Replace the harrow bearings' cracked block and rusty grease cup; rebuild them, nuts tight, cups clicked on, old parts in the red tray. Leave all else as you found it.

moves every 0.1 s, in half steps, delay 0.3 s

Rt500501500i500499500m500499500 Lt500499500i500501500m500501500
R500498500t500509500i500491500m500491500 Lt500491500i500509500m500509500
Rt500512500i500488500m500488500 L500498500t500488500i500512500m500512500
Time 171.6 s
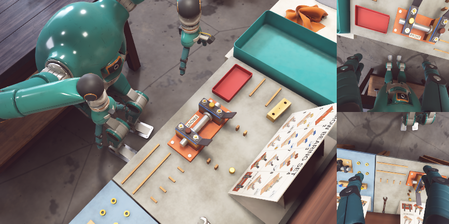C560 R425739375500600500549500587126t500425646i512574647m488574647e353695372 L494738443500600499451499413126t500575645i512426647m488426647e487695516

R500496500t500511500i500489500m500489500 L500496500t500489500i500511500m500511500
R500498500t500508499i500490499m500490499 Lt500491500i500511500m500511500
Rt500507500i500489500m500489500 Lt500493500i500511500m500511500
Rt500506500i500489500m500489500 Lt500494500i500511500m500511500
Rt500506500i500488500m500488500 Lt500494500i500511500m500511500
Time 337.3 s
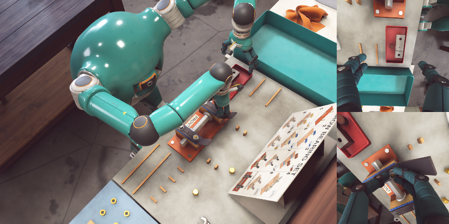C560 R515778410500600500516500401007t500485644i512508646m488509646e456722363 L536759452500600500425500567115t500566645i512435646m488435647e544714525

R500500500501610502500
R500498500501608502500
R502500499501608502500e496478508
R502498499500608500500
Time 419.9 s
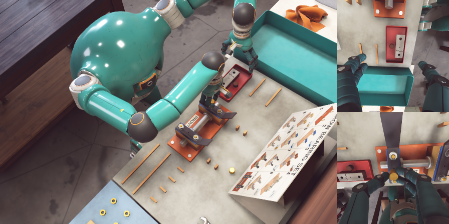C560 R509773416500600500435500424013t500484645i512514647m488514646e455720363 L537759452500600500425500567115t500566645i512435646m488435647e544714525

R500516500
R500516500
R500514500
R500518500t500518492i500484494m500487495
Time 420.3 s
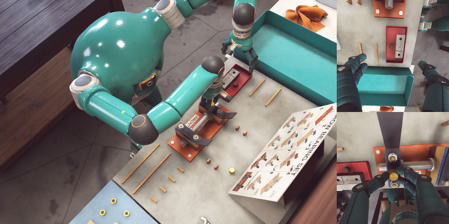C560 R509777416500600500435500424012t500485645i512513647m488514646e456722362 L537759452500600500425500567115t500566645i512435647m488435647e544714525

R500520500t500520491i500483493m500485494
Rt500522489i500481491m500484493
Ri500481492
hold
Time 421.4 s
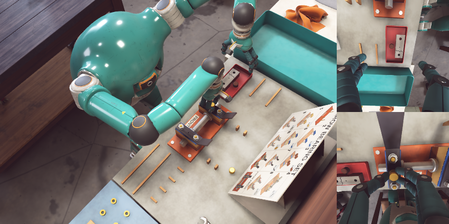C560 R509778416500600500435500424011t500485645i512513646m488513646e456722362 L537759452500600500425500567115t500566645i512435646m488435647e544714525

Rt500520491i500483493m500485494
Rt500522489i500481491m500483493
Rt500517493i500485494m500487495
Rt500506498i500495499m500496499
R500494500t500499500i500501500m500501500
Rt500498500i500502500m500502500
Rt500497499i500503499m500503499
Rt500496499i500504499m500504499
Rt500490500i500511500m500510500
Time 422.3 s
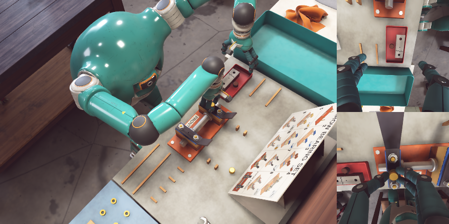C560 R509777416500600500435500424015t500483646i512515647m488515647e456722362 L537759452500600500425500567115t500566645i512435647m488435647e544714525

Rt500492500i500509500
Rt500495501
Rm500503500
hold
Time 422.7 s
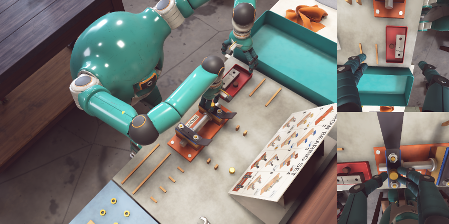C560 R509776416500600500435500424028t500477645i512521647m488521646e456722362 L537759452500600500425500567115t500566645i512435647m488435647e544714525

hold
R500498500
R500486500
R500470500
R499454496t500499500
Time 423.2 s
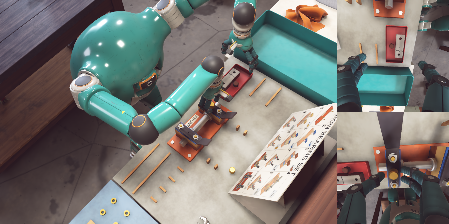C560 R509776416500600500435500424035t500474646i512526647m488526646e456722362 L537759452500600500425500567115t500566645i512435647m488435647e544714525

R503442489500504500500
R510446461500514500500
R519458430502526499500
R525478410500534500500
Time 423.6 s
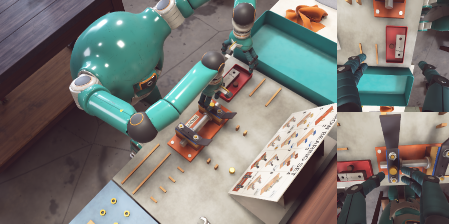C560 R509767415500600500434500425035t500473646i512526647m488526646e455718363 L537759452500600500425500567115t500566645i512435646m488435647e544714525

R526496401500536500500e478498478
R527504398500538500500
R528502400500538500500
R526504401498538501500
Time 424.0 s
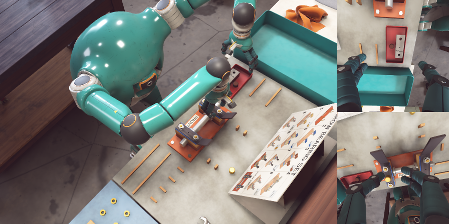C560 R514762397500600500419500442036t500473646i512526647m488526646e450716359 L537759452500600500425500567115t500566645i512435647m488435647e544714525

R526504401497536499500
R525510399497538499500
R525518405500536500500
R521542419500530500500
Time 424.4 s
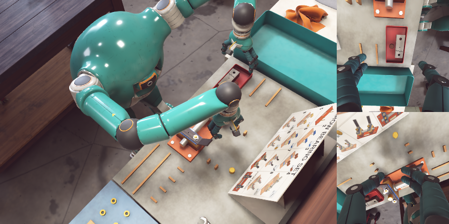C560 R520763375500600500406500467036t500473646i512526647m488526646e448718356 L537759452500600500425500567115t500566645i512435647m488435647e544714525

R517566437498524501500
R510580461497514499500
R505578484497506499500
R501562496
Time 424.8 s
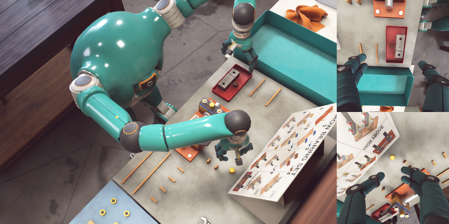C560 R524771358499600501401499490036t500473646i512526647m488526646e450724356 L537759452500600500425500567115t500566645i512435647m488435647e544713525

R500542500
R500520500
R500506500
hold
